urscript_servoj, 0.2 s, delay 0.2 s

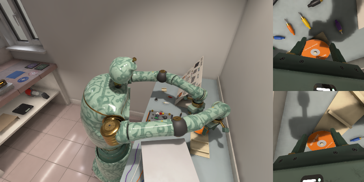R joints 112 6 -112 39 -96 100 62, 681 -116 55, -3 5 -100, -89 -45 0, 72. L joints 106 2 -90 56 124 -106 24, 624 -3 56, 3 -5 -100, 89 45 0, 72. Torso joints 201. Base. Camera 256 -668 857, -3 78 -63, 100 -1 -5
servoj([1.9610, 0.1028, -1.9532, 0.6738, -1.6752, 1.7395, 1.0861]) # right
rq_move(88) # right
servoj([1.8441, 0.0305, -1.5736, 0.9709, 2.1723, -1.8435, 0.4215]) # left
rq_move(88) # left
set_torso([0.201])
set_base([0.000, 0.000, 0.0000])

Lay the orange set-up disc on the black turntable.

servoj([1.9211, 0.1004, -1.9487, 0.6766, -1.6795, 1.6950, 1.1126]) # right
servoj([1.8029, 0.0208, -1.5785, 0.9546, 2.1239, -1.8042, 0.3958]) # left
set_base([0.000, 0.000, 0.0001])
